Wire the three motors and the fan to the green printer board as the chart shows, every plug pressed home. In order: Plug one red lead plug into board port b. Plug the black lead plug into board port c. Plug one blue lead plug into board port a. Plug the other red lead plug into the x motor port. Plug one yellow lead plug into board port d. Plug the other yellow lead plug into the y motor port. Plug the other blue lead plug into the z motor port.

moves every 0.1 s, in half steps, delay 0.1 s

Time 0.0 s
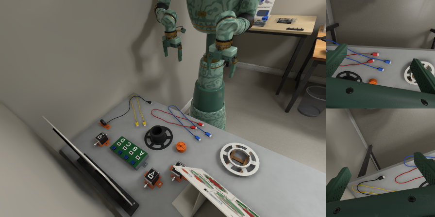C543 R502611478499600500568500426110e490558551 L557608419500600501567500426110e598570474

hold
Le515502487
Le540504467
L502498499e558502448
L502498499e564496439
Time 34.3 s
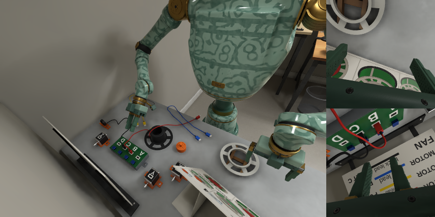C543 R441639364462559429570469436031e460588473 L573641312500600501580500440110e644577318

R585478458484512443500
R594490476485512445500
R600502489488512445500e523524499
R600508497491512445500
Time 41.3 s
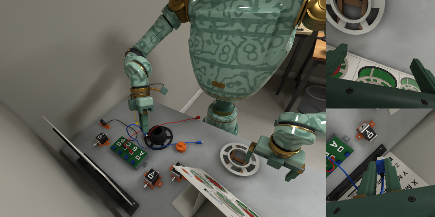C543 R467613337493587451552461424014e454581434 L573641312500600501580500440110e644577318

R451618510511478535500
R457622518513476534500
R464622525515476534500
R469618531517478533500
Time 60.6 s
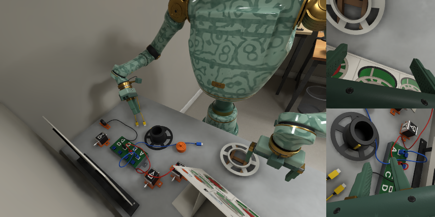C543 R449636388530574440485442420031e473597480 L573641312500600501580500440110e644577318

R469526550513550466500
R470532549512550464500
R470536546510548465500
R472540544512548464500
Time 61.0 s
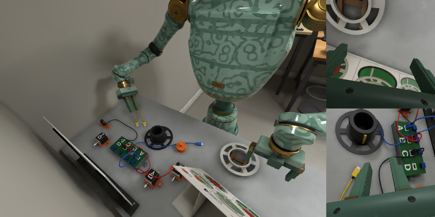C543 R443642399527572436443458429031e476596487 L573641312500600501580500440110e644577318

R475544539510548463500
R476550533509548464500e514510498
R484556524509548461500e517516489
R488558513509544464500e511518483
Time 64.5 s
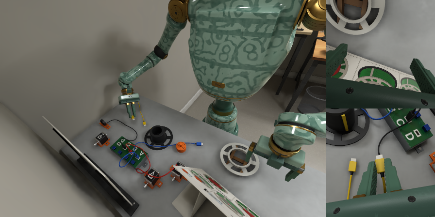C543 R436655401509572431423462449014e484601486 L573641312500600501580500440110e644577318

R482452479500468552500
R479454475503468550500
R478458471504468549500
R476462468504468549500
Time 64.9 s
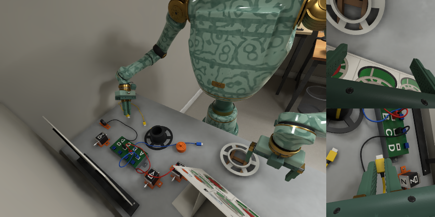C543 R432645396498574433456439434014e482600487 L573641312500600501580500440110e644577318

R473466465506468550500
R473470462508468550500e481504471
R474480459511468548500
R471488456513468549500
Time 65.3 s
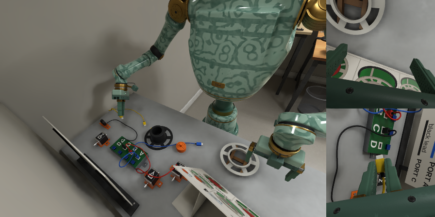C543 R427639390488575435492434426014e478599483 L572641312500600501580500440110e644577318

R471502456514468548500
R474512457514468548500
R479524460516468547500
R483534464519468547500
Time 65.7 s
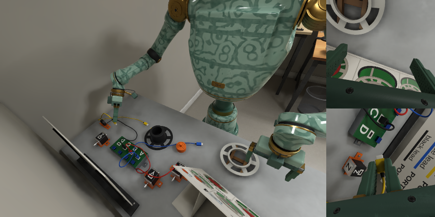C543 R420639379475575439538449423014e474600475 L572641312501600501580500440110e644577318

R487542469520468546500
R492546475523468546500
R499548480524468545500
R505548481523470540500
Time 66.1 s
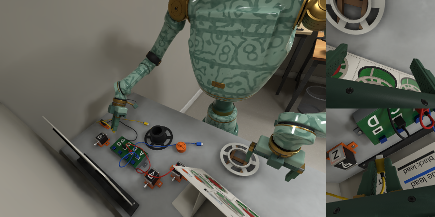C543 R418647373465574442565475429014e473602468 L572641312500600501580500440110e644577318

R512544477516480528500
R516538476509490514500
R513524484
R506508495501500502500
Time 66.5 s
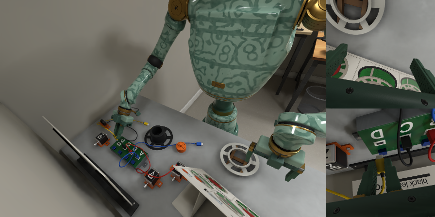C543 R420657367459573446579499439014e475604462 L573641312500600501580500440110e644577318

hold
hold
hold
R499510496
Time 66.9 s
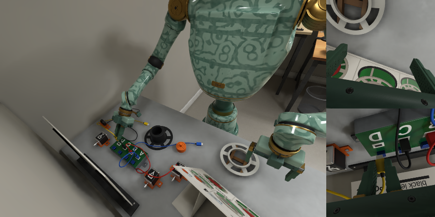C543 R420657367458573446579500439014e476605461 L573641312500600501580500440110e644577318

R498522494
R499524496
R500518500
R501508502
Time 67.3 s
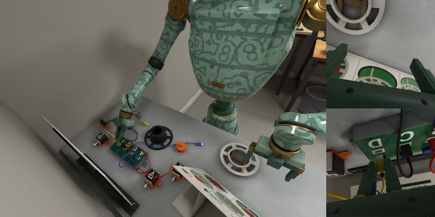C543 R420661366458573446579500439014e477606459 L572641312500600501580500440110e644577318

R501502502
hold
hold
R500502500
R498506501
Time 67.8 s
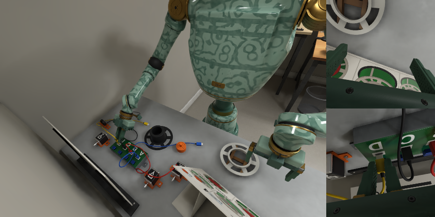C543 R420662366458573446579500439014e477606459 L573641312500600501580500440110e644577318

R500508500
R500510500
R500514500501500502500
R500518500
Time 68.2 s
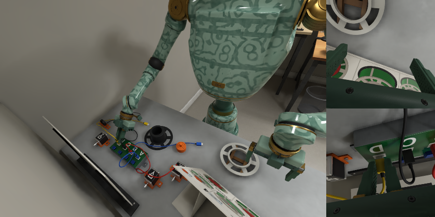C543 R420663366458573446579500439014e477606458 L573641312500600501580500440110e644577318

R498524501
R498526501
hold
hold
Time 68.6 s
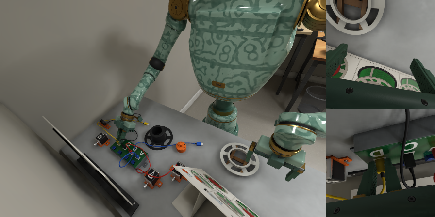C543 R420665366457572445579501439014e478606458 L573641312500600501580500440110e644577318

R498510501
R498504501503500497500
R500500500
R500498500
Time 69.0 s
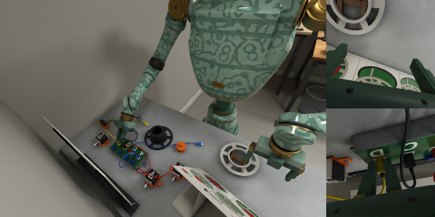C543 R420665366458573446579500439014e477606458 L573641312500600501580500440110e644577318

R500496500
hold
hold
R500496500498500501510
R500496500498500501509
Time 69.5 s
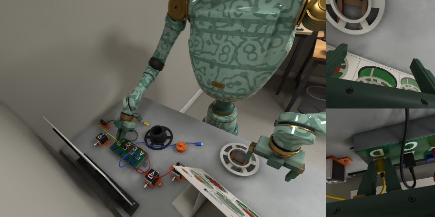C543 R420665366458573446579500439015e477606458 L572641312500600501580500440110e644577318

hold
hold
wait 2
R515478518
R530452535
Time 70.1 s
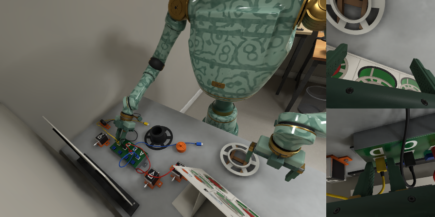C543 R420664366458573446579500439023e477606458 L573641312500600501580500440110e644577318

R537424547500500497500
R537410544499502493500
R530422532494508474500
R520448520490516457508
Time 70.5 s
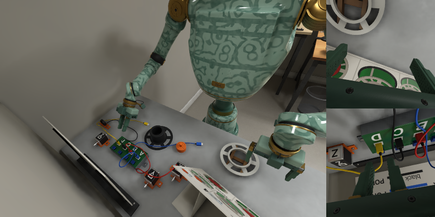C543 R428648376460574446578496437023e479604471 L573641312500600501580500440110e644577318

R516470523489520447500
R520482530491522442500
R525492539492524441500
R525500542498524442500
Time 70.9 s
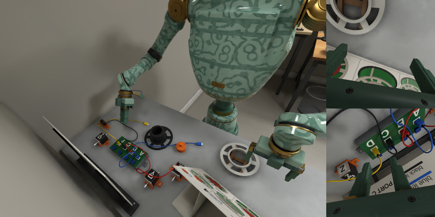C543 R431643380479580445563468429031e475600476 L572641312500600501580500440110e644577318

R525506542501524442500
R523510540504526442500
R523516540506526442500
R523518540511526444500
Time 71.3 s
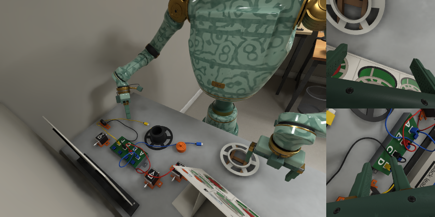C543 R437644390506584446526446420031e472596482 L572641312500600501580500440110e644577318

R522520539513524444500
R524522538516524445500e486490496
R521524534520524446500e487494490
R523526533523524447500
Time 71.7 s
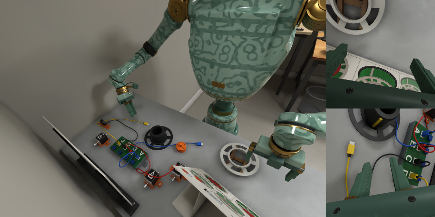C543 R442649398531582451489452413031e469593483 L572641312500600501580500440110e644577318

R520528530524522448500
R518532527528522450500
R515534518531520453500
R516538510531518456500
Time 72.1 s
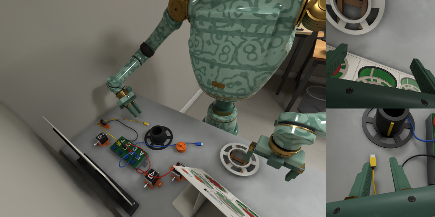C543 R446655404553574459460479411031e465592478 L573641312500600501580500440110e644577318

R515544503521512469500
R512544498511506485500
R507528499505502496500
R503510500
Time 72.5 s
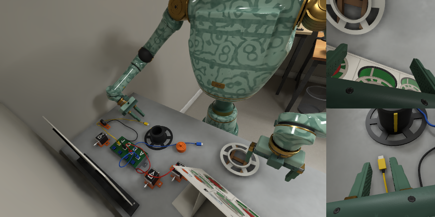C543 R449664404564568464452500412031e463594467 L572641312501600501580500440110e644577318

hold
hold
R509512495
R519524492
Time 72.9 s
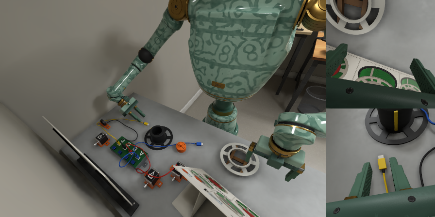C543 R449665404564568465452500413031e464595466 L572641312500600501580500440110e644577318

R519528492
R512526495
R506522498
R502518499
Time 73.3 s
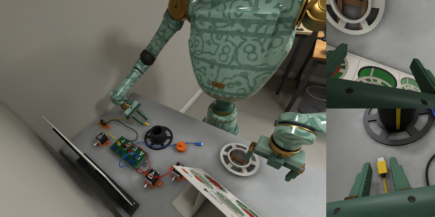C543 R453670403564568465452500412031e466597463 L573641312500600501580500440110e644577318

R500514500
R500510500
hold
R500502500
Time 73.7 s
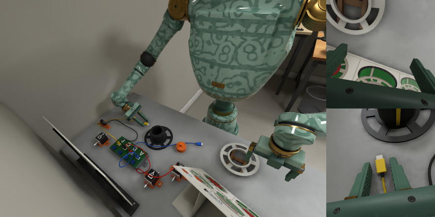C543 R453673402564568465452500412031e466598461 L572641312500600501580500440110e644577318

hold
hold
R500498500500500500468
hold
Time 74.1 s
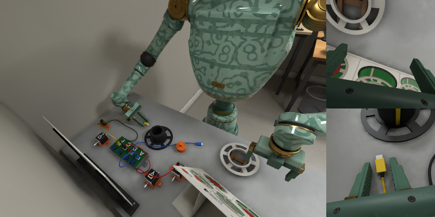C543 R453673402564568465452500412031e466598460 L572641312500600501580500440110e644577318

hold
hold
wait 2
R496470501
R491436502498500504500
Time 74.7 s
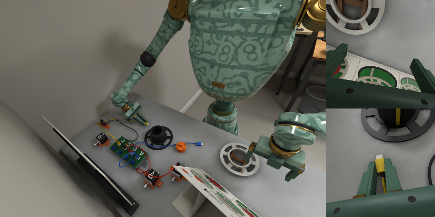C543 R453673402564568465452500412014e466598461 L573641312500600501580500440110e644577318

R478408511492498515500e489468577
R465394514482496525500e488458586
R454388517480494532500e486448583
R446390517481492534500e483442569
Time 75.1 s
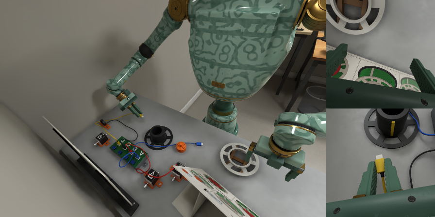C543 R446653404554574460454486412014e464592475 L573641312500600501580500440110e644577318

R438392516483492535500e481442552
R432396513483490535500e482446541
R427398509486490536500e482450528
R424400506487492537500
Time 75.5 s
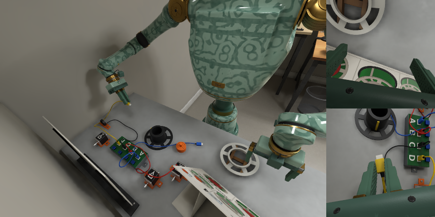C543 R433631408536580453465465413014e460580487 L572641312500600501580500440110e644577318

R421400506488492539500
R423400505490490537500
R426398502492490538500e483462501
R431392498492492540500e483464499
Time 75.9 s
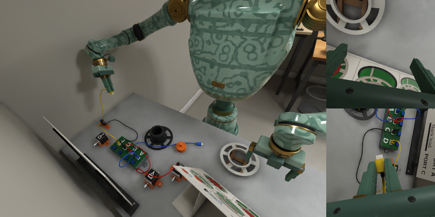C543 R416610409517584448483450415014e456570491 L573641312500600501580500440110e644577318

R447390487494492539500e483462499
R468390472495492538500e481458495
R500398453497492539500e482460494
R528410434498492541500e484466490
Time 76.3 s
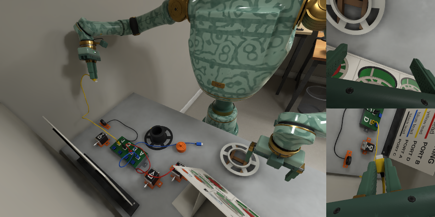C543 R406587405496584445503445416014e452561490 L572641312501600501580500440110e644577318

R549432422499492540500e483480480
R563454416501492538500e480502457
R569484411501492538500e481534437
R572504408502492537500e484554422
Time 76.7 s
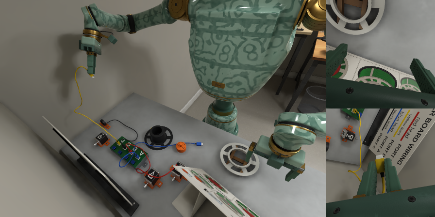C543 R417574388475580445523450416014e448556485 L573641312501600501580500440110e644577318

R572522411504490536500e491564408
R571536414506490535500
R571550420508486528500
R572560424510482521500
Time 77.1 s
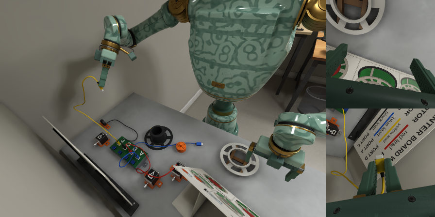C543 R432580369459573446541462417014e446569467 L572641312501600501580500440110e644577318

R570570428510478515500
R567576433512478514500
R564584439512478514500
R560590441513480515500
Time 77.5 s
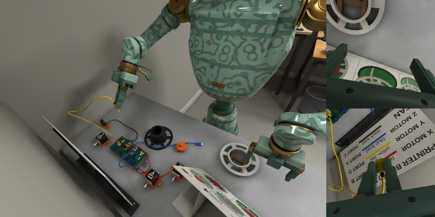C543 R445592355458573446555473421014e451581450 L572641312501600501580500440110e644577318

R557594444512480514500
R553596445512478514500
R546600446512478514500
R540602445512480514500e532520460
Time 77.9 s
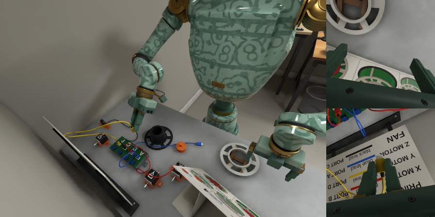C543 R459614341458573446571489430014e459591440 L573641312501600501580500440110e644577318

R531604443509484511500e531514456
R522604439506488508500e534514450
R515606440504492505500e538514449
R509604445e541512450
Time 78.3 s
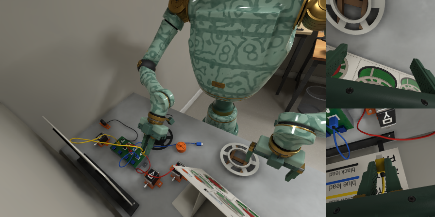C543 R465636328457573446578500438014e467594429 L573641312500600501580500440110e644577318

R506588461e536510459
R506566479e528508474
R502536493
hold
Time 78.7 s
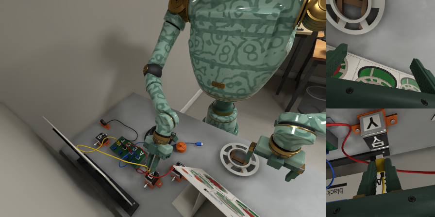C543 R467653320458573446579501439014e475597420 L573641312500600501580500440110e644577318

hold
hold
hold
hold
hold
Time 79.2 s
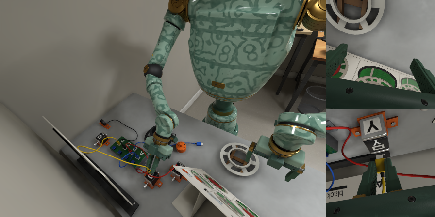C543 R467653320458573446579500439014e476597420 L573641312500600501580500440110e644577318

R498502501
hold
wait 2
R499506498
R498514494500498500500
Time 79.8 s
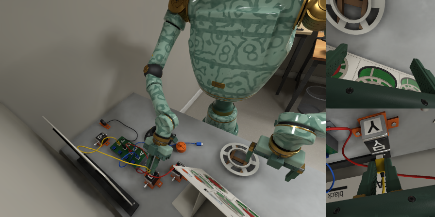C543 R467654320458573446579500438014e476597420 L573641312500600501580500440110e644577318

R498516494
R500512497
R501506502
R501502502
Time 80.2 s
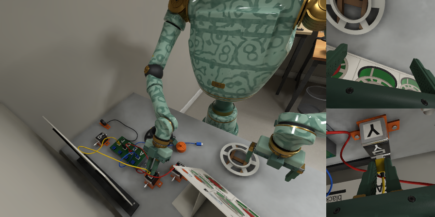C543 R466656319458573446579500439014e477597418 L573641312500600501580500440110e644577318

hold
hold
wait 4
R503498500
hold
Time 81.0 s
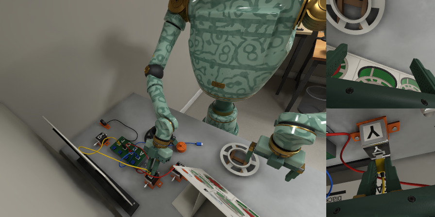C543 R466657319458573446579500439014e477597418 L573641312500600501580500440110e644577318

hold
R498500501
hold
R498504501
R498506501
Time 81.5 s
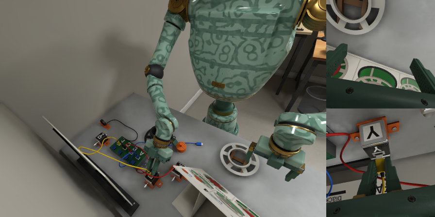C543 R467657319458573446579500439014e477597418 L573641312500600501580500440110e644577318

R500510500
R500512500
R498516501
R498520501
